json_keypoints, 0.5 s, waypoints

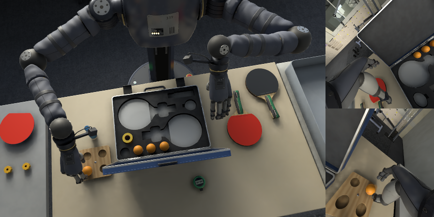R 617 -376 86, 0 0 -100, 100 3 0, 46, tips 15 17 124, 24 77 125, 6 78 126, -10 40 66, -22 39 59. L 460 139 233, 0 0 -100, -100 0 0, 96, tips 15 12 123, 21 -106 124, 4 -106 125, -13 -107 122, -28 -104 102. Base. Camera 842 -66 1138, -39 2 -92, 11 99 -2
{"right": {"points": [617.5, -376.1, 205.6, 584.6, -376.9, 85.6, 650.2, -375.0, 85.6], "thumb": [14.9, 16.7, 124.5], "index": [23.6, 76.7, 125.3], "middle": [6.4, 77.9, 125.8], "ring": [-9.5, 40.3, 65.8], "little": [-21.5, 39.2, 59.3]}, "left": {"points": [459.8, 138.9, 353.4, 401.7, 138.9, 233.4, 517.7, 138.9, 233.4], "thumb": [15.1, 12.0, 123.1], "index": [21.1, -105.7, 124.2], "middle": [4.0, -106.2, 125.3], "ring": [-12.5, -106.9, 121.6], "little": [-28.1, -104.4, 102.2]}, "base": [0.0, 0.0, 0.000]}

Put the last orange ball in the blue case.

{"right": {"points": [616.7, -376.7, 155.0, 584.1, -377.5, 35.0, 649.4, -375.6, 35.0], "thumb": [15.0, 17.3, 124.5], "index": [23.5, 76.2, 125.2], "ring": [-9.5, 40.3, 66.0], "little": [-21.4, 39.2, 59.2]}, "left": {"points": [459.5, 139.1, 353.5, 401.5, 139.0, 233.5, 517.5, 139.1, 233.5]}}
